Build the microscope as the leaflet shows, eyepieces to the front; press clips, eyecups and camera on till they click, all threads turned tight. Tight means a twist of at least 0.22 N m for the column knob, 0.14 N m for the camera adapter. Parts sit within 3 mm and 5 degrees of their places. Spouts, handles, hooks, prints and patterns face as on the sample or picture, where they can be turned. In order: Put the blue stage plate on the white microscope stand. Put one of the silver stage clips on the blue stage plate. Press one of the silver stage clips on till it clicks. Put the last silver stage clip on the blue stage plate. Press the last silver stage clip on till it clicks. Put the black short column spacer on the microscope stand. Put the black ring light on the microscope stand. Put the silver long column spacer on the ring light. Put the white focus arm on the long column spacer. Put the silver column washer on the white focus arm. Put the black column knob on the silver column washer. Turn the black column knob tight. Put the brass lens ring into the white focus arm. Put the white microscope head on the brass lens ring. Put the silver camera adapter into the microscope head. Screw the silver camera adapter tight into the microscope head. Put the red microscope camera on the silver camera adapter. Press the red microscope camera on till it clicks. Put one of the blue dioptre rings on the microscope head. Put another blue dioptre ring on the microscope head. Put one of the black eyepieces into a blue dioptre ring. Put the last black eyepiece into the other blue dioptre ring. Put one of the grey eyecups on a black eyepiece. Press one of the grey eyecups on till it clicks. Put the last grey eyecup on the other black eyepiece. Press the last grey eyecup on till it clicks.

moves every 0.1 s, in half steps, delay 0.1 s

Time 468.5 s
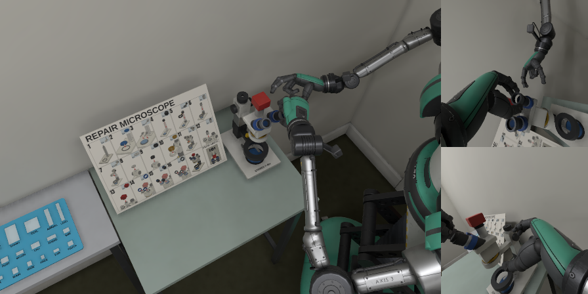C557 R552749457428540443431469565076t515501625i524592626m506592625r490540566l479539559e675704493 L548726425469581550470541414026t515474625i524433625m507433626r490459560l479460555e563729304

R493510477465514510500
R495512476467514509500
R494512474467512509500
R494510474467512509500
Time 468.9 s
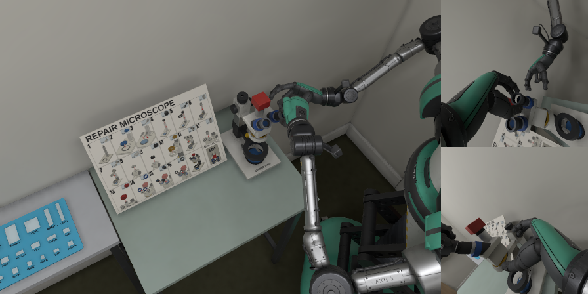C557 R550751452420520443440483578076t515501625i524592626m506592625r490540566l479539559e671713493 L548726425469581550470541414026t515474625i524433625m507433626r490459560l479460555e563729304

R492510475469512508500
R477508471477508507500
R462504467485504505500
R455500466
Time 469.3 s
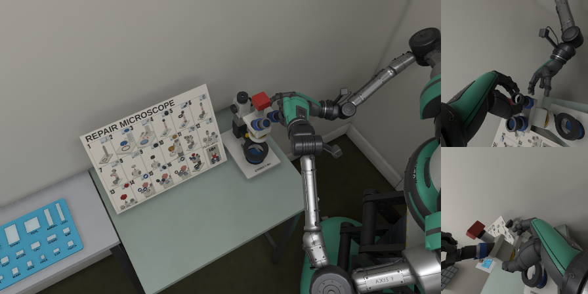C557 R548753447416504446446496584076t515501625i524592626m506592625r490540566l479539559e667725491 L548726425469581550470541414026t515474625i524433625m507433626r490459560l479460555e563729304

R457500470498502501500
R465500477
R474498483
R484500490
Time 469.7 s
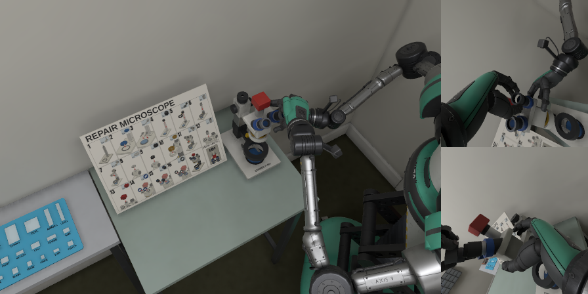C557 R538753440415499448448499585076t515501625i524592626m506592625r490540566l479539559e659735487 L548726425469581550470541414026t515474625i524433625m507433626r490459560l479460555e563729304

R493500495
R496500497
hold
hold
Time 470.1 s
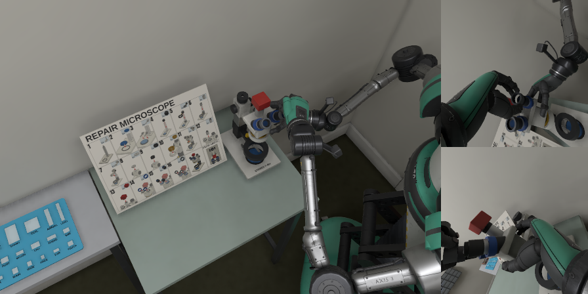C557 R536753439415499448448499585076t515501625i524592626m506592625r490540566l479539559e657737486 L548726425469581550470541414026t515474625i524433625m507433626r490459560l479460555e563729304

hold
Rt500504500i500496500m500495500
hold
Rt500504500i500496500m500495500
Rt500504500i500496500m500495500
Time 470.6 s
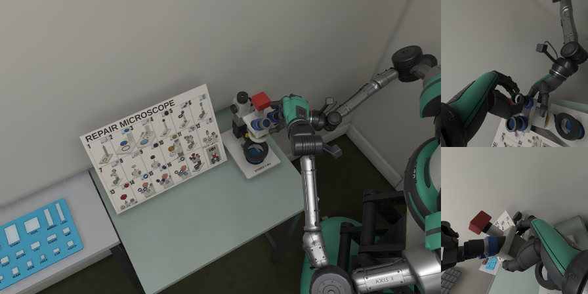C557 R536753439415499448448499585069t515505625i524589626m506588625r490540566l479539559e657737486 L548726425469581550470541414026t515474625i524433625m507433626r490459560l479460555e563729304

Rt500504500i500496500m500495500
Rt500504500i500496500m500495500
Rt500504500i500496500m500495500
Rt500504500i500495500m500495500
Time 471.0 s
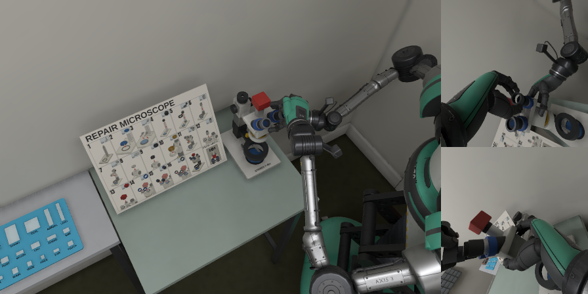C557 R536753439415499448448499585060t515509625i524584626m506582625r490540566l479539559e657737486 L548726425469581550470541414026t515474625i524433625m507433626r490459560l479460555e563729304

Rt500504500i500495500m500500499
Rt500499500i500495500m500501500
Rt500506499i499498499m500496499
Rt501517498i499492499m500490498r500500498l500500498
Rt502528495i499487498m500486497r500500497
Rt502528495i499486499m500485497l501500497
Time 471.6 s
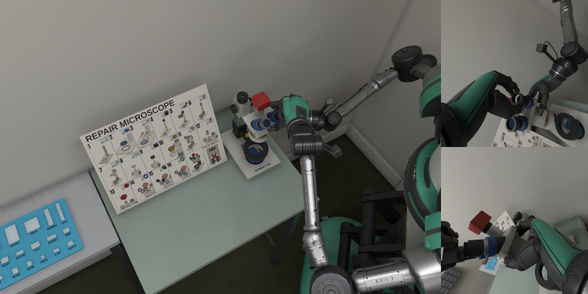C557 R536753439415499448448499585053t515512624i524581625m506581625r490540565l479539559e657737486 L548726425469581550470541414026t515474625i524433625m507433626r490459560l479460555e563729304

Rt502529494i499484498m500484496r500500497
Rt502529494r500500497l501501497
Rr500500497
Rr500500497l500500498
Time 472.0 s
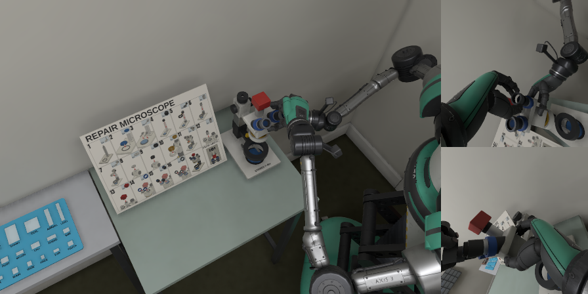C557 R536753439415499448448499585052t515513624i524580625m507580625r490540562l479540555e657737486 L548726425469581550470541414026t515474625i524433625m507433626r490459560l479460555e563729304

Rr500500497l500500498
L500500500
L499502503501498502500
Rr500501498l500501498 L499506503
L500508504499498503500
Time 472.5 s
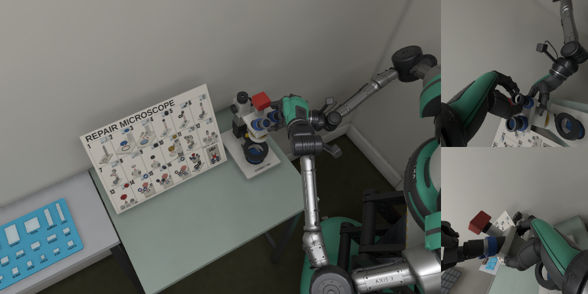C557 R536753439415499448448499585052t515513624i524580625m507580625r491539559l479540553e657737486 L547726425469581550470542414026t515474625i524433625m507433626r490459560l479460555e563729304

L498508505
Rr499501499l500501499 L498506505
L497504504
hold
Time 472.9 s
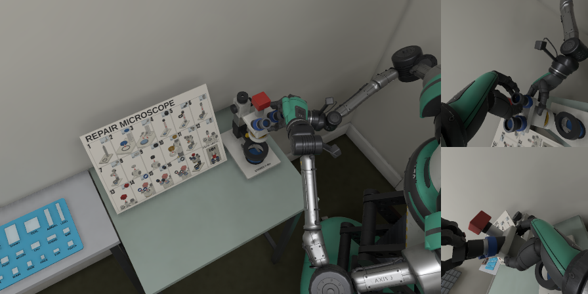C557 R536753439415499448448499585052t515513624i524580625m507580625r491540557l479541551e657737486 L547728426468581549470541414026t515474625i524433625m507433626r490459560l479460555e563730305

Rr500502500 L500500500
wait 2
Lt501496499i500501500m500502500
Lt500499500i500501500m500501500
Lt500501500i500499500m500499500
Lt500502500i500498500m500498500
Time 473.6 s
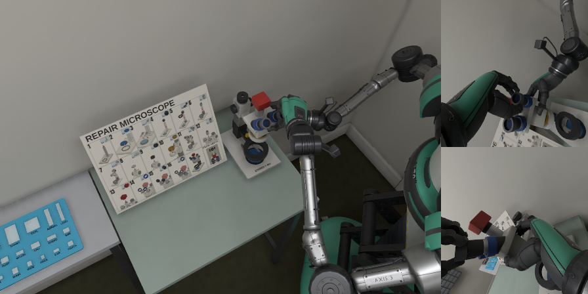C557 R536753439415499448448499585052t515513624i524580625m507580625r490543557l478542551e657737486 L547729427467581549470541414027t515474625i524433626m507433626r490459560l479460555e563730305

Lt500502500i500497500m500497500
Lt500503500i500497500m500497500
Lt500506500i500495500m500495500r500500502l500500502
Lt500504500i500497500l500501502
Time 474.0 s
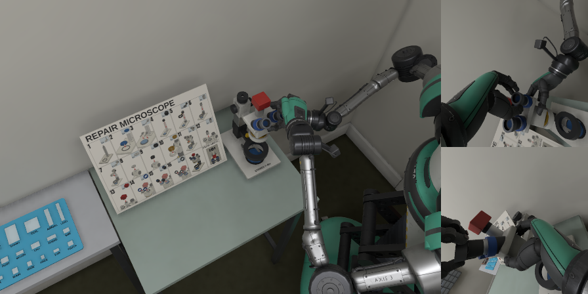C557 R536753439415499448448499585052t515513624i524580625m507580625r490543557l478542551e657737486 L547729427467581549470541414033t515477625i524429626m507429626r490459560l479460555e563730305

Lt500502499m500498499r500500503l501501503
Ll501501503
Lr500500502l500500502
Lr500500502
L503496496l500500501
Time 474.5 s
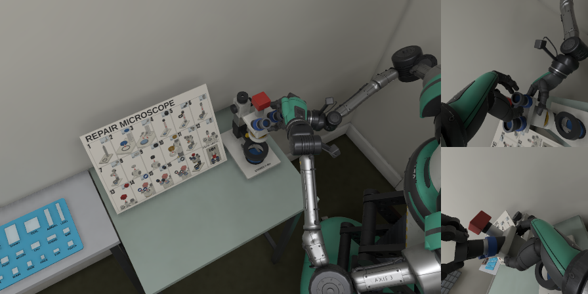C557 R536753439415499448448499585052t515513624i524580625m507580625r490543557l478542551e657737486 L547729427468581549470541414038t515480624i524427626m507427625r490459564l479461559e563730305

L505488493r500501501
L506482490i499500500r500501501
L507482488501502497500
L506488490
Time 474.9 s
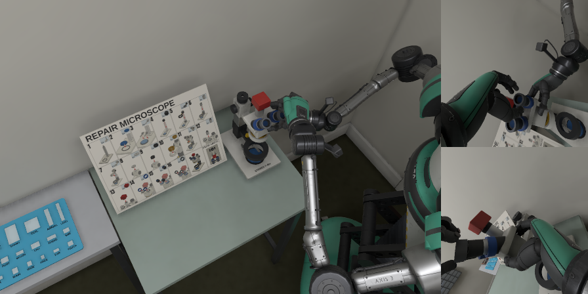C557 R536753439415499448448499585052t515513624i524580625m507580625r490543557l478542551e657737486 L548726425468581549470541414038t515480624i524427626m507427625r490460566l479461560e563729304

L505494496501502497500
hold
hold
Lt500496500i500505500m500505500
Lt500490500i500511500m500510500
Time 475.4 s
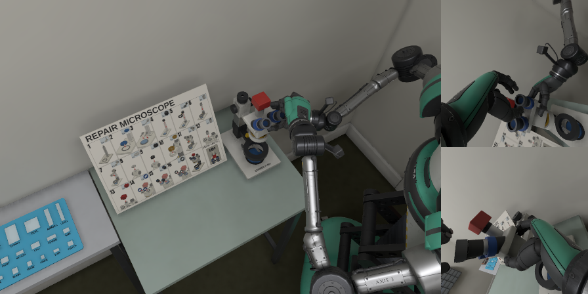C557 R536753439415499448448499585052t515513624i524580625m507580625r490543557l478542551e657737486 L548725424470581550470542414038t515480624i523427626m507427625r490460566l479461560e563729303

Lt500489500i500513500m500512500
Lt500489500i500506500m500505500
Lt500497500i500505500m500505500
Lt500498500
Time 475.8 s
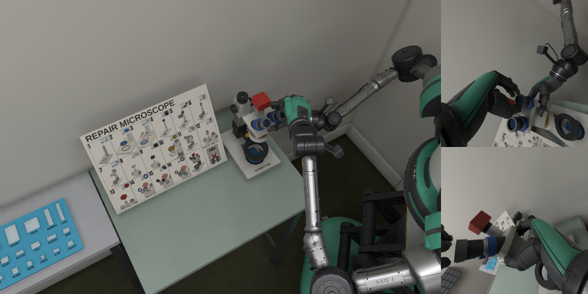C557 R536753439415499448448499585052t515513624i524580625m507580625r490543557l478542551e657737486 L548725424470581550470542414016t515469624i523439626m507438625r490460566l479461560e563729303

Lt501498499i500503499m499502499
Lt502486496i499508497m499506497r500500498l500500498
Lt500499500i500501500m500501500r500500501l501500500
Lt501492498i499504499m500505499r500500499l500500499
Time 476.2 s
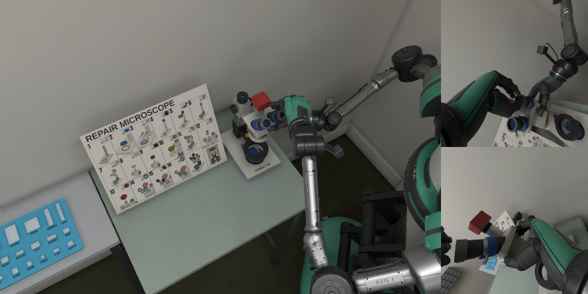C557 R536753439415499448448499585052t515513624i524580625m507580625r490543557l478542551e657737486 L548725424470581550470542414007t516464623i523443625m506441624r490460566l478461559e563729303

Lt501485494i499507497m500508497r500500497l501499498
Lt499504502i501497501m500498501r500500501l500500501
Lt499509503r500500502
L498504501r500500502l500500502
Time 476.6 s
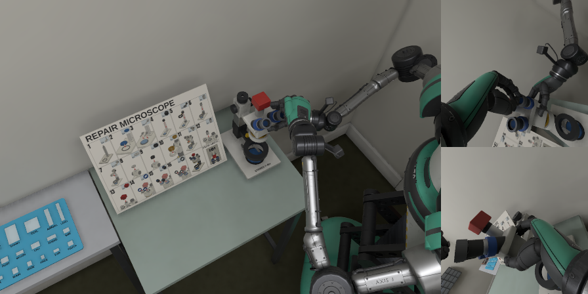C557 R536753439415499448448499585052t515513624i524580625m507580625r490543557l478542551e657737486 L548725424470581550470542414000t516456621i523446624m506447623r490460564l479461558e563729303

L496510506
R500498500 L495514509
L495514509
L493520508
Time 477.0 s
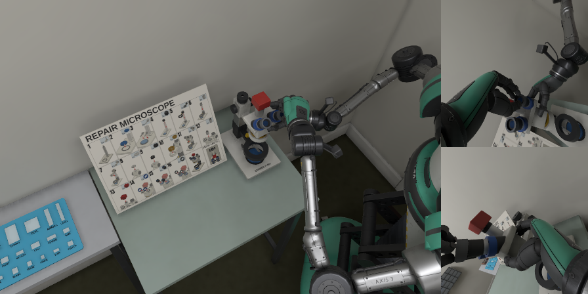C557 R536753439415499448448499585052t515513624i524580625m507580625r490543557l478542551e657737486 L548726425470581551470542415010t515466624i524442625m506441625r490460566l479461560e563729304

L491522509i500498500
Rt503528494m499483496r500501499 L491524509t500499500
L489526510
L489528510
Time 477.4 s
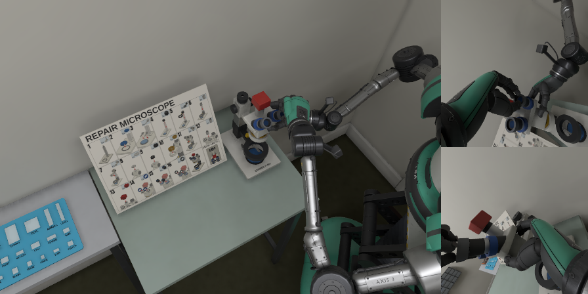C557 R536753439415500448448499585052t515514624i524581626m506581625r490543556l478542551e657737486 L548726426469580551470543415010t515466624i524441625m506441625r490460566l479461560e563730304

L489526510
hold
Lt501500501
Li500499501
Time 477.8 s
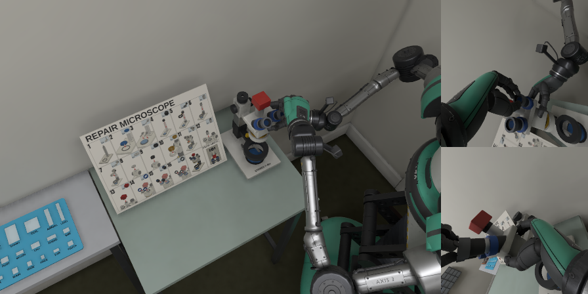C557 R536753439415500448448499585052t515514624i524581626m506581626r490543556l478542551e657737486 L548726426469580552470543415010t514466624i524441625m506441625r490460566l479461560e563730304

L495504503500500500500t502500500
L495510503497500499500m500500501
L495510503
L497504495496498500500
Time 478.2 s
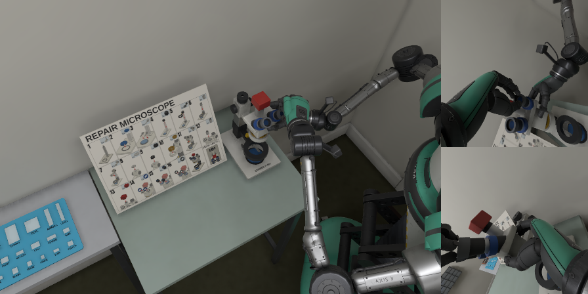C557 R536753439415499447447499585052t515514624i524581626m506581626r490543556l478542551e657736486 L548726426470580552469543415010t515466624i524441625m506441625r490460566l479461560e563730304

L498498492t501499500
L501492493
L504490494t499500500
Li500501500
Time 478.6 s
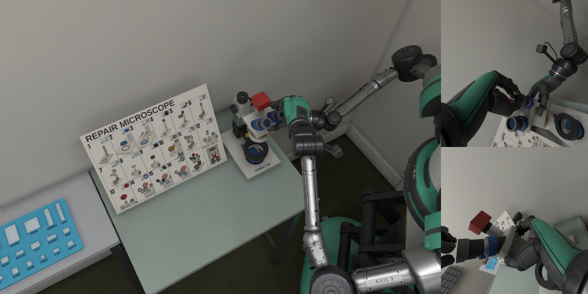C557 R536753439415499448448499585052t515513624i524580626m506580625r490543556l478542551e657737486 L548726425469581550470542414010t516465624i524440626m506441626r490460566l479461560e563729303

hold
hold
R500498500500502500500
R502498499500504500500
R501498497500506500500
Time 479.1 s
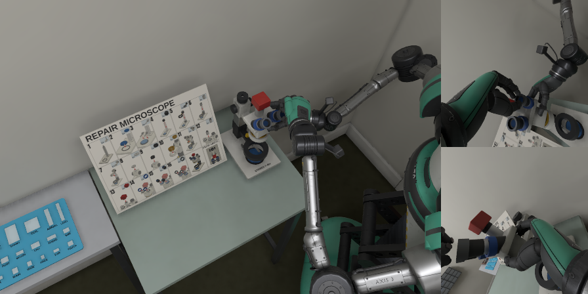C557 R536753439415499448448499585052t515513624i524580626m506580625r490543556l478542551e657737486 L548725424469581550470542414010t515466624i524441626m506441626r490460566l479461560e563729303

R501498497500506500500
hold
hold
hold
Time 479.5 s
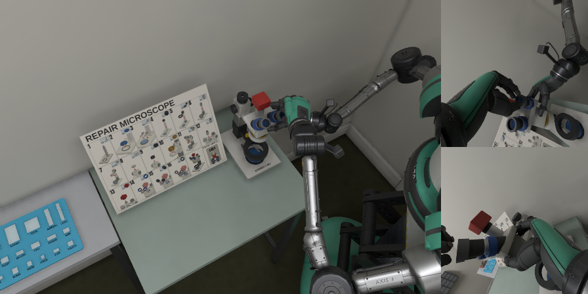C557 R536753439413500451451499587052t515513624i524580626m506580625r490543556l478542551e657738486 L548725424469581550470542414010t515466624i524441626m506441626r490460566l479461560e563729303

Rt501515498i499492499m500491498
Rt501500500i500499500m500499500
Rt500499500i500501500m500501500
Rt500499500i500502500m500502500
Rt500499500i500502500m500502500
R500500500t500498500i500503500m500503500
Rt500492500i500508500m500508500r500498503l500499503
Rt500488500i500513500m500512500r500499503
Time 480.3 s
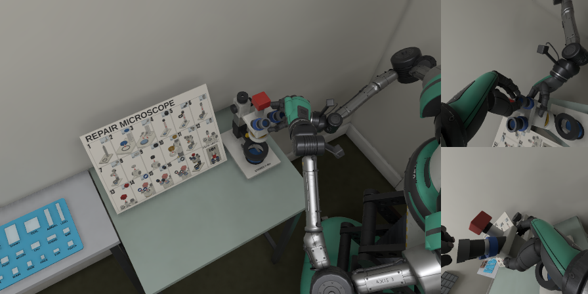C557 R536753439413499451451499587060t515509624i524584626m506584626r490543556l478542551e657738486 L548725424469581550470542414010t515466624i524441626m506441626r490460566l479461560e563729303

Rr500498507l501498506
Ri500505500r500499504l500499503
hold
Rr500500502l500500502
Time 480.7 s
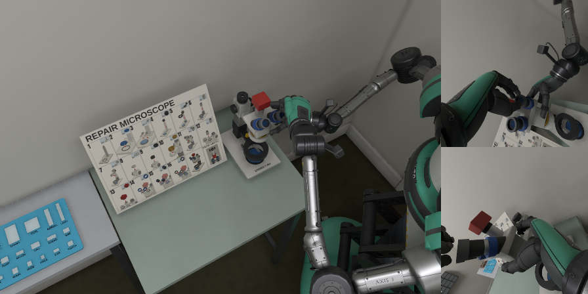C557 R536753439413500451451499587082t515498624i524596626m506595626r490541562l478540556e657738486 L548725424469581550470542414010t515466624i524441626m506441626r490460566l479461560e563729303

hold
Rr500500502
Rr500500502l500500502
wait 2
R503500501r500499501l501500501 L501494497t500504500i500496500m500496500
R507498505 L504488494t500502500i500498500m500498500
R515498508 L510476489t500507500i500493500m500493500
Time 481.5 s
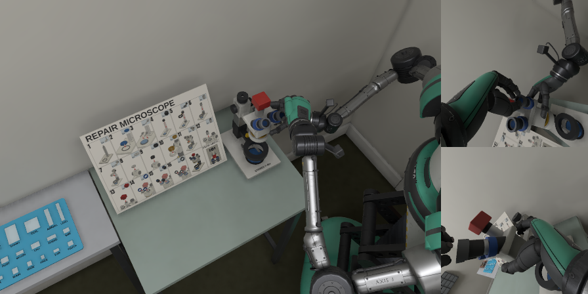C557 R536753439413500451451499587082t515498624i524595626m506595626r490541566l478539559e657738486 L548725424469581550470542414011t515467624i524440626m506440626r490460566l479461560e563729303

R523498511 L516462483t500501500i500498500m500498500
R532500516 L524442475t500506500i500494500m500494500
R540500523 L529426468t500501500i500499500m500499500
R550498534 L532420465t500507500i500494500m500494500
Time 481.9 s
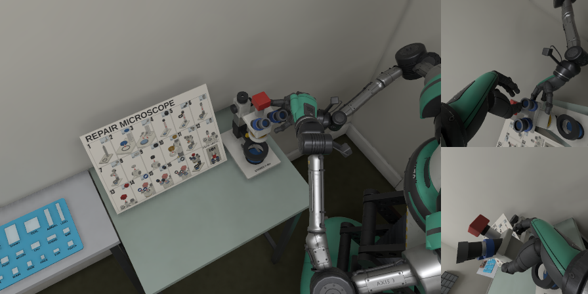C557 R541753441413500451451499587082t515498624i524595626m506595626r490540566l479539560e661734488 L552717421469581550470542414021t515471624i524435626m506435626r490460566l479461560e562725301

R557498544 L531424467t500501500i500499500m500499500
R561500557 L525438474t500506500i500494500m500494500
R563502567 L519454480t500501500i500499500m500499500
R561500566 L512470488t500507500i500494500m500494500
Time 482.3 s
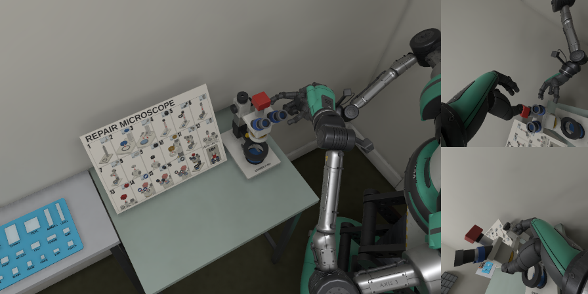C557 R551753449413500451451499587082t515498624i524595626m506595626r490540566l479539560e670721492 L557703414469581550470542414029t515475624i524431626m506431626r490460566l479461560e561718299

R556500562 L506484495t500511500i500490500m500490500
R544500550 L501494497t500516500i500485500m500485500
R531498536 Lt500516500i500484500m500484500
R519500522
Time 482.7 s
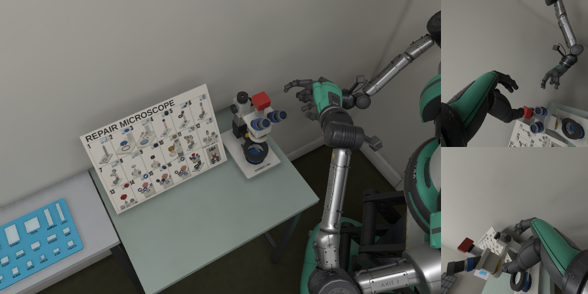C557 R564753463413500451451499587082t515498624i524595626m506595626r490540566l479539560e676704493 L560697412469581550470542414052t515487625i524420626m506420626r490460566l479461560e560716299

R511500513 Lm500495499
hold
hold
hold
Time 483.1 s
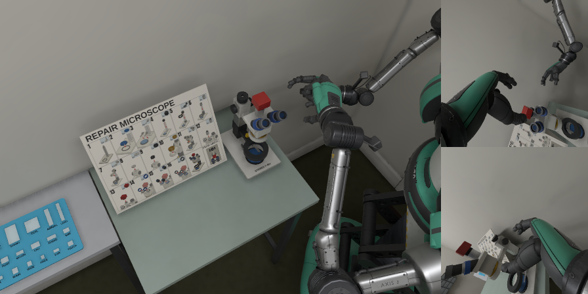C557 R567753467413500451451499587082t515498624i524595626m506595626r490540566l479539560e677700493 L560697412469581550470542414073t515497625i524409626m506410625r490460566l479461560e560716299

hold
hold
hold
hold
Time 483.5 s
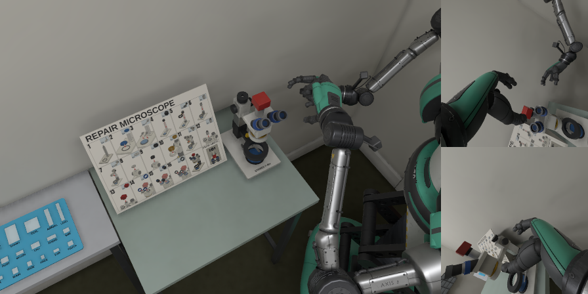C557 R567753467413500451451499587082t515498624i524595626m506595626r490540566l479539560e677701493 L560697412469581550470542414073t515497625i524409626m506410625r490460566l479461560e560716299

hold
hold
hold
hold
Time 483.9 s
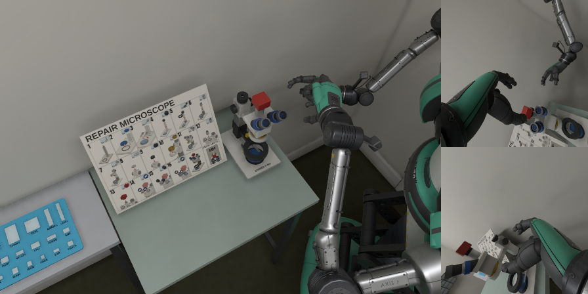C557 R567753467413500451451499587082t515498624i524595626m506595626r490540566l479539560e677701493 L560697412469581550470542414073t515497625i524409626m506410625r490460566l479461560e560716299

done
